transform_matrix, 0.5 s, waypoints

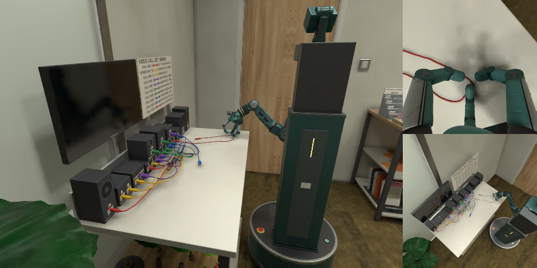R 134 432 5, -9 33 -94, 24 -91 -34, 22, tips 0 -19 136, 16 9 137, -17 10 136. Base. Camera -1268 285 535, 91 22 -35, 23 -97 -1
matrix: 0.967 0.236 -0.094 0.134 0.254 -0.909 0.330 0.432 -0.008 -0.344 -0.939 0.005; gripper: 0.022; thumb: 0.000 -0.019 0.136; index: 0.016 0.009 0.137; middle: -0.017 0.010 0.136
base: 0.000 0.000 0.000

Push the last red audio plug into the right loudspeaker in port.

matrix: 0.963 0.251 -0.099 0.129 0.270 -0.899 0.344 0.442 -0.002 -0.358 -0.934 0.058; gripper: 0.021; thumb: 0.000 -0.020 0.137; middle: -0.017 0.009 0.137
